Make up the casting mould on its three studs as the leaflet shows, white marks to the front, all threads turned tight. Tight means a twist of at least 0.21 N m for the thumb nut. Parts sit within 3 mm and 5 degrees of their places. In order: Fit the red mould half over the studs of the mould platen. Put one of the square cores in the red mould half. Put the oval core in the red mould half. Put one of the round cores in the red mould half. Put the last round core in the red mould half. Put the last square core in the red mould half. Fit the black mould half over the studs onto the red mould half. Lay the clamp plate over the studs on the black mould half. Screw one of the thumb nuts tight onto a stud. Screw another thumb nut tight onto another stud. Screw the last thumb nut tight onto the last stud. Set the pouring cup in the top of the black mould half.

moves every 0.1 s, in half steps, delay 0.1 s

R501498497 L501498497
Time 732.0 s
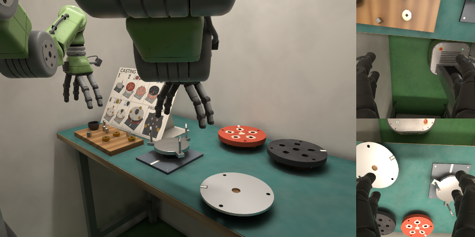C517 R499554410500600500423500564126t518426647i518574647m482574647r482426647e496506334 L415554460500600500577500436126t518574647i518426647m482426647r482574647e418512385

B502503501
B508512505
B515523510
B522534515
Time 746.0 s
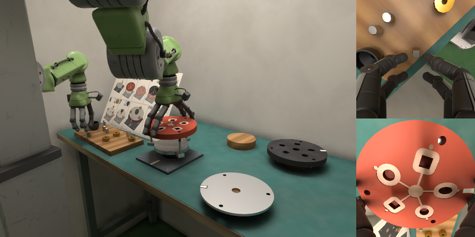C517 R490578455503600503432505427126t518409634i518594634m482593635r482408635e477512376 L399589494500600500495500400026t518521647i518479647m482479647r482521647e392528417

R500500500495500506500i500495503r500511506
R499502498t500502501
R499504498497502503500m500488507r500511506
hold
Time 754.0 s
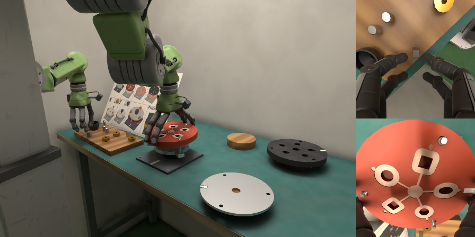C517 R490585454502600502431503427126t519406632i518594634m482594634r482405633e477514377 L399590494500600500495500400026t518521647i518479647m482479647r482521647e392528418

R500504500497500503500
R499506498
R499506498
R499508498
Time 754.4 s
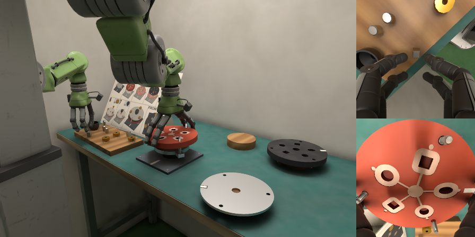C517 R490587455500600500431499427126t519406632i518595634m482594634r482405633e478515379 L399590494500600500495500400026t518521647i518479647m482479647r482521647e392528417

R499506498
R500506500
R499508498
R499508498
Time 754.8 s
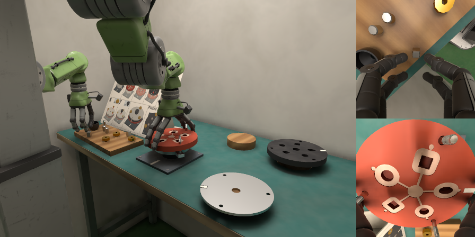C517 R490590455500600500431500427126t519406632i518595634m482594634r482405633e478516379 L399590494500600500495500400026t518521647i518479647m482479647r482521647e392528418

R499508498
R499506498
R499506498
R499504498i500487508r500517510
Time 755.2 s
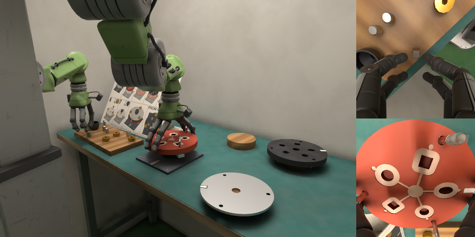C517 R490592455500600500431500427126t519406632i518595634m482594634r482405633e478516380 L399590494500600500495500400026t518521647i518479647m482479647r482521647e392528418

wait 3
Rt500505503i500494504m500492505r500509506
Rt500499500i500499500m500500501r500500501
R499502496t500499499i500501499m500501499r500499499
Rt500498498i500502499m500501499r500499499
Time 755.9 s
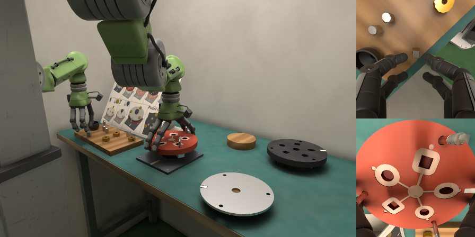C517 R490592455499600500431499427126t519406632i518596633m482596633r482404633e478517380 L399590494500600500495500400026t518521647i518479647m482479647r482521647e392528418

Rt500498498i500503499m500502499r500498499
Rt500498498i500503498m500503498r500497498
Rt500498498i500502499m500503498
hold
Rt500498499i500501499m500502499r500499499
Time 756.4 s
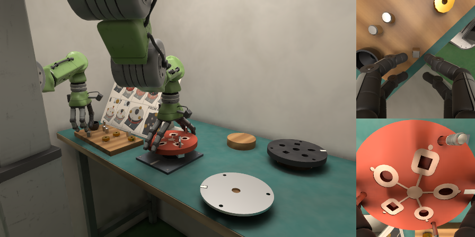C517 R490593454500600500431500427126t519402629i518600631m482600631r482399630e478517380 L399590494500600500495500400026t518521647i518479647m482479647r482521647e392528418

Rt500498499i500501499m500502499r500499499
R502484499t500498499i500502498r500499499
R502456499m500501499
R527440494500506500500e501474497 Le500502500
R572440488500518500500
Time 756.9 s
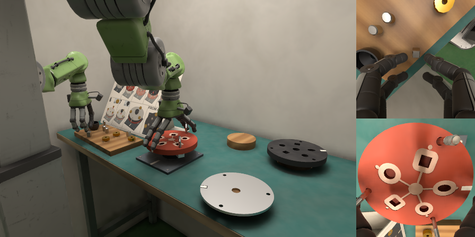C517 R490588455500600500431500427126t519400627i518602629m482602629r482399630e478515379 L399590494500600500495500400026t518521647i518479647m482479647r482521647e392528418

R608452483500528500500
R626466482500532500500
R634484481499534498500
R637502482497534499500
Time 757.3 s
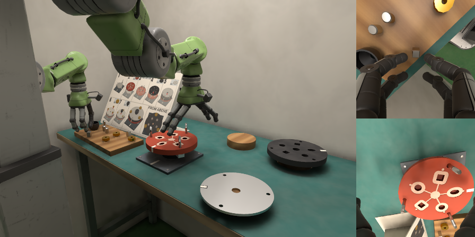C517 R510578452499600501420500441126t519400627i518602629m482602629r482399630e480511381 L399590494500600500495500400026t518521647i518479647m482479647r482521647e392528418

R638512480497534499500
R638516480499534498500
R636518481499534498500
R636518481499534496500
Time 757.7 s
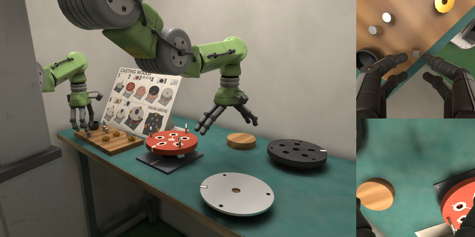C517 R540580448499600500407499463126t519399627i518602629m482602629r482399630e491511390 L399590494500600500495500400026t518521647i518479647m482479647r482521647e392528417

R636518481501534496500
R637518482501534497500
R634516481499534498500
R629516483499532498500
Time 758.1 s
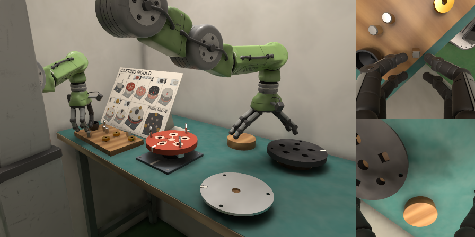C517 R569584444499600500401499487126t519399627i518602629m482602629r482399630e509509398 L399590494500600500495500400026t518521647i518479647m482479647r482521647e392528417

R605522486501526496500
R567532492501518496500
R528534495 L497504499
L496516499500502500500
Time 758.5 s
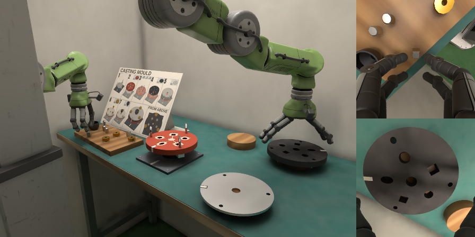C517 R592590441499600500400499507126t519399627i518602629m482602629r482399630e529502404 L400589494500600500495500400026t518521647i518479647m482479647r482521647e392528417

L496524499
R496498501 L496524499
L497520499
hold
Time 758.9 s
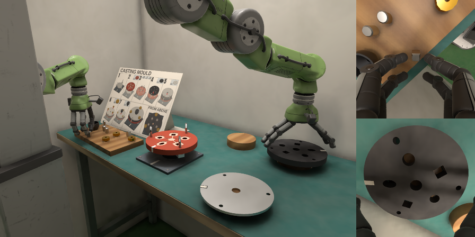C517 R593592441500600500400500507126t519399627i518602629m482602629r482399630e530502405 L399594494500600499494499400026t518521647i518479647m482479647r482521647e392529417

hold
hold
hold
hold
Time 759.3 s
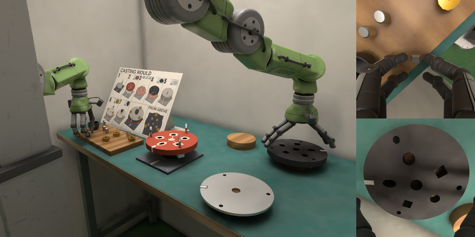C517 R593592441500600500400500507126t519399627i518602629m482602629r482399630e530502405 L399595494500600500494500400026t518521647i518479647m482479647r482521647e392529417

hold
R495496497
hold
hold
hold
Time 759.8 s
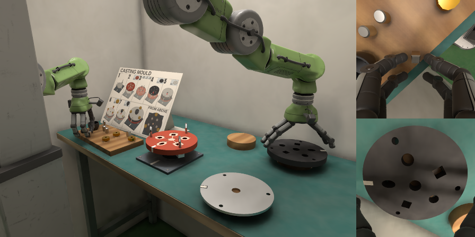C517 R593592441500600500400500507126t519399627i518602629m482602629r482399630e530502405 L399595494500600500494500400026t518521647i518479647m482479647r482521647e392529417

hold
Lt500497500i500503500m500503500r500497500
Lt500494500i500505500m500505500r500495500
Lt500494500i500505500m500505500r500495500
Lt500494500i500505500m500505500r500495500
Lt500495500i500505500m500505500r500495500
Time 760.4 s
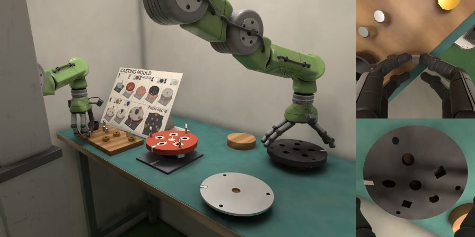C517 R593592441500600500400500507126t519399627i518602629m482602629r482399630e530502405 L399595494500600500494500400016t518515647i518483647m482483647r482517647e392529417

Lt500498499i500503499m500503499r500497499
Lt500494497i500508497m500508497r500492497
Lt500490495i500514493m500513494r500488494
L497498499t500488495i500516493m500514494r500486494
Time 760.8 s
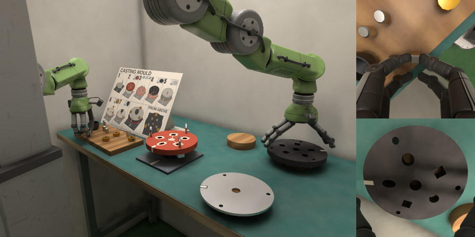C517 R593592441500600500400500507126t519399627i518602629m482602629r482399630e530502405 L399595494500600500494500400010t518512646i518486646m482490645r482510645e392529417

L497478499m500509496r500491496
L501454497500502500500i500516494r500492497
L515448493500506500500
R497498499 L527456485500508500500
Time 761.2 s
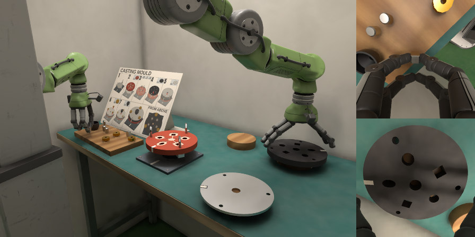C517 R593592441500600500400500507126t519399627i518602629m482602629r482399630e530502405 L400589494500600500493500400009t518511646i518486646m482494643r482506643e392528417

L538468480500512500500
L545480476499514498500
L549488474499516498500
L550490474499516498500
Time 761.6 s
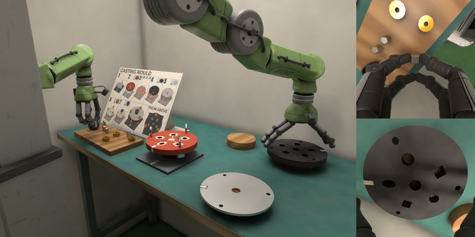C517 R593592441500600500400500507126t519399627i518602629m482602629r482399630e530502405 L409583489500600500484500401009t518511646i518487646m482494643r482506643e390526415

L550488474499516498500
L549488474499516498500
L549488476500516500500
L550488474500516500500
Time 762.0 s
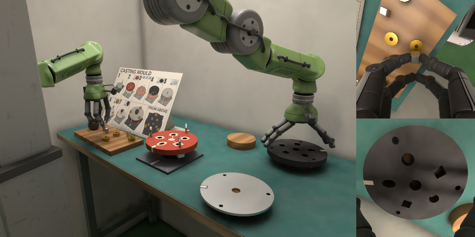C517 R593592441500600500400500507126t519399627i518602629m482602629r482399630e530502405 L420580484500600500472500404009t518511646i518487646m482494643r482506643e387525414

L550488474499516498500
L550488474497516499500
L554486473497518499500
L563484468499520498500
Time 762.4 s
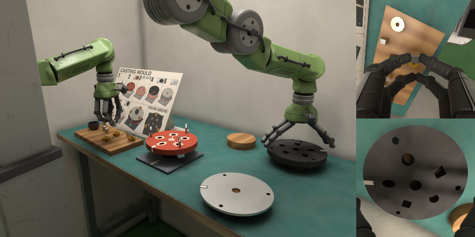C517 R593592441500600500400500507126t519399627i518602629m482602629r482399630e530502405 L432578478499600500460500408009t518511646i518487646m482494643r482506643e386524416

L583480457499526498500
L603474447499532498500
L616472443499536498500
L620476442499536498500
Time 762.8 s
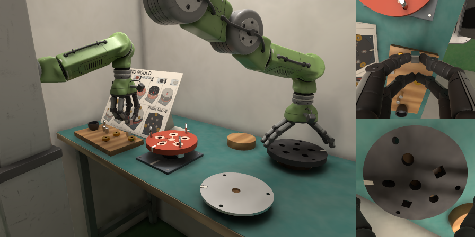C517 R593592441500600500400500507126t519399627i518602629m482602629r482399630e530502405 L452573468499600500442500419009t518511646i518487646m482494643r482506643e389523422

L618492442497536499500e573500534
Re505490503 L616510441497536499500e581504525
Re506484505 L614526443499536498500e583506518
L607536448499534496500
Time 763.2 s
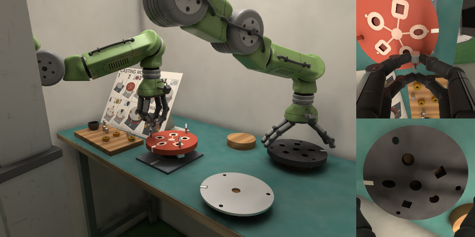C517 R593592441500600500400500507126t519399627i518602629m482602629r482399630e530502405 L478573456499600500422499437009t518511646i518487646m482494643r482506643e404523430

L578540461499526496500
L549532474499516496500
L520520490
L504506499499502498500
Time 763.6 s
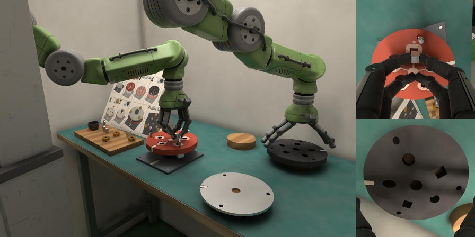C517 R593592441500600500400500507126t519399627i518602629m482602629r482399630e530501405 L493581448499600500413499451009t518511646i518487646m482494643r482506643e417523431

hold
hold
L496508501
L496516501
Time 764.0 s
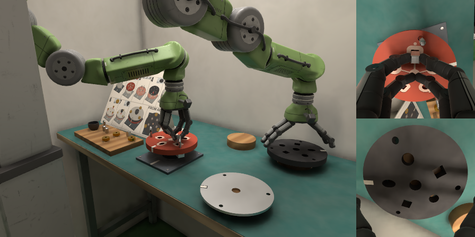C517 R593592441500600500400500507126t519399627i518602629m482602629r482399630e530501405 L493582448500600500413500452009t518511646i518487646m482494643r482506643e418523431

L498520501
L498516501
hold
L496502499
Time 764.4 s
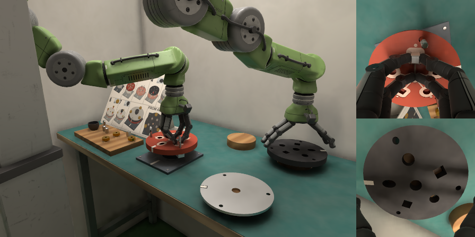C517 R593592441500600500400500507126t519399627i518602629m482602629r482399630e530501405 L493585448500600500413500452009t518511646i518487646m482494643r482506643e418524431

hold
hold
L498498501
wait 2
L497500499
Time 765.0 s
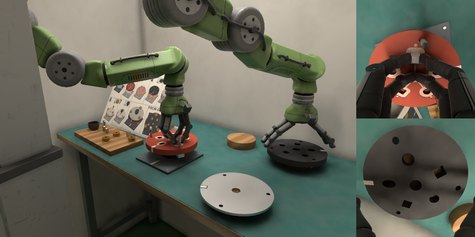C517 R593592441500600500400500507126t519399627i518602629m482602629r482399630e530501405 L493585448500600500413500452009t518511646i518487646m482494643r482506643e418524431

Lt500490496i500515494
Lt500496499i500507498m500503499r500497499
Lt500501500i500500501m500499500r500501500
Lt500501500i500499500
Lt500502500i500498500m500498500r500502500
Lt500502500i500497500m500498500r500502500
Lt500504500i500495500m500496500r500504500
Lt500508500i500491500m500491501r500509501
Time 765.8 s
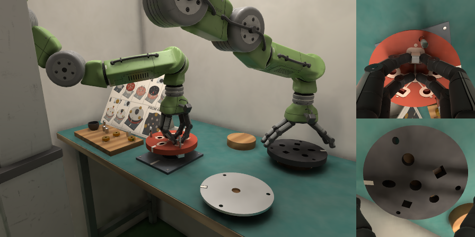C517 R593592441500600500400500507126t519399627i518602629m482602629r482399630e530501405 L493585448500600500413500452013t518514646i518485646m482492644r482508644e418524431

Lt500509500i500490500m500490502r500510502
Lt500508500i500491500m500492502r500508502
L497498499t500506501i500494501m500495502r500505502
L494480502t500504500i500495501m500497501r500503501
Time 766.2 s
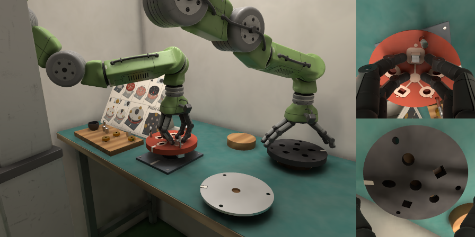C517 R593592441500600500400500507126t519399627i518602629m482602629r482399630e530501405 L493585448500600500413500452029t518522646i518477646m482482645r482518645e418524431

L488458508t500501500i500499500m500500501r500501500
L465448534t500493498i500508498m500507498r500493498
L432450565t500500501i500501500m500499500r500501500
L411462584t500497501i500504501
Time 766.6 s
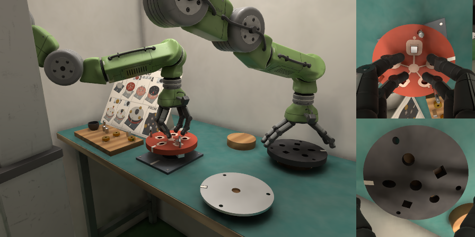C517 R593592441500600500400500507126t519399627i518602629m482602629r482399630e530501405 L490578452500600500413500451032t518524646i518475646m482482646r482519646e415523431

L401480594t500498500i500503500m500501500r500499500
L400498596t500498500i500502501m500497501r500503501
L400510596i500501500m500498501r500502501
L402518595
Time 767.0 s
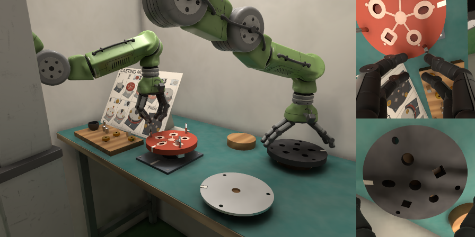C517 R592592441500600500400500507126t519399627i518602629m482602629r482399630e530501405 L470573471501600499413500451025t518521646i518479646m482482646r482518646e404523432

Re503496501 L400520596m500499500r500501500e482518508
L400520596
L400520596
L400518596
